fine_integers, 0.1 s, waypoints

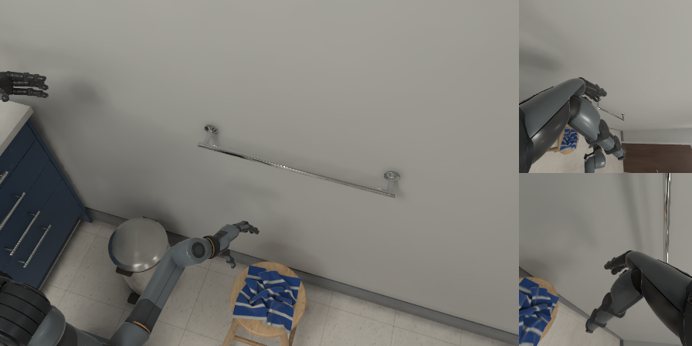R 519 -498 844, 8 -53 -84, 98 -10 16, 96, tips 17 -13 122, 29 106 123, 6 107 125, -18 107 121. L 561 75 1317, -10 -99 7, -90 12 42, 96, tips 17 13 122, 29 -106 124, 6 -107 125, -18 -107 121. Camera -36 -713 2179, 52 15 -84, 30 -96 1
51888,-49812,84418,19942,17208,-4076,9600,1689,-1272,12193,2906,10597,12349,560,10701,12461,-1797,10682,12107,56108,7459,131670,12651,-9049,8280,9600,1683,1261,12197,2905,-10594,12350,560,-10686,12460,-1800,-10704,12098

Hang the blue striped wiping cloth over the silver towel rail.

49986,-50430,81708,18791,18150,-5182,9600,1682,-1267,12195,2905,10593,12351,560,10697,12462,-1797,10676,12109,56108,7503,131682,12646,-9045,8283,9600,1683,1261,12197,2906,-10594,12350,560,-10686,12460,-1799,-10704,12098
